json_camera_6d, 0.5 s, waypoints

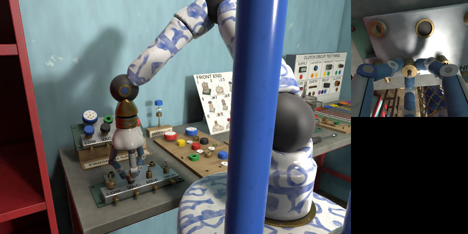R -131 167 729, 1 96 28, 99 3 -12, 20, tips 0 -19 146, 16 9 146, -15 9 146. Base. Camera 407, -1 -96 -29
{"arm": {"position": [-0.131, 0.167, 0.729], "rotation": [0.123, -0.281, 0.952, 0.992, 0.025, -0.121], "gripper": 0.020, "thumb": [0.000, -0.019, 0.146], "index": [0.016, 0.009, 0.146], "middle": [-0.015, 0.009, 0.146]}, "base": [0.000, 0.000, 0.000]}

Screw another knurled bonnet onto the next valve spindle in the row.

{"arm": {"position": [-0.130, 0.171, 0.730], "rotation": [0.643, -0.221, 0.733, 0.765, 0.177, -0.619], "gripper": 0.006, "thumb": [0.000, -0.005, 0.139], "index": [-0.002, -0.002, 0.136], "middle": [0.002, 0.000, 0.136]}, "base": [0.000, 0.000, 0.000]}
